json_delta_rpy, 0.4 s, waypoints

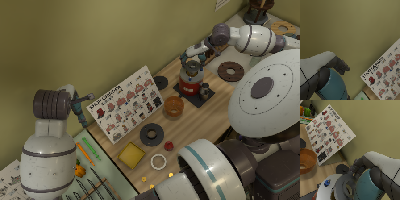R 666 -172 237, 0 0 -100, 63 77 0, 76, tips 20 9 153, 34 105 155, 9 106 155. L 517 480 509, 0 0 -100, -100 0 0, 119, tips 21 14 152, 30 -130 154, 6 -130 154. Base. Camera -4 361 1208, 51 -18 -85, -45 -89 -9

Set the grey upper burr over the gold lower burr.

{"right": {"position": {"x": -0.8, "y": 0.1, "z": -11.3}, "rotation": {"roll": 0.4, "pitch": 0.2, "yaw": 0.0}, "grip": 0.51, "thumb": {"thumb_x": 2.9, "thumb_y": 36.1, "thumb_z": -5.0}, "index": {"index_x": -2.2, "index_y": -17.9, "index_z": -1.0}, "middle": {"middle_x": -0.2, "middle_y": -18.9, "middle_z": -3.9}}, "left": {"position": {"x": 0.0, "y": 0.0, "z": -0.1}}, "base": {"forward": -0.1, "left": -0.1, "turn_left": 0.0}}
